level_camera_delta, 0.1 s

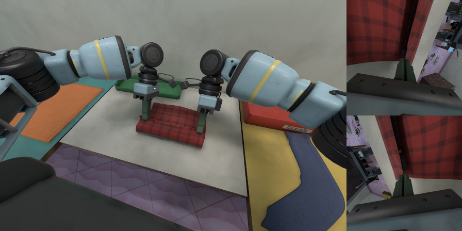R 93 360 255, -15 87 -47, 24 50 84, 2. L -103 360 312, -14 87 -47, -25 -49 -83, 3. Base. Head 17 49. Camera 413, 0 75 66, 100 0 0

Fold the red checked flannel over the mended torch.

R501502500499500500513 L500501501499500500511 B500500500
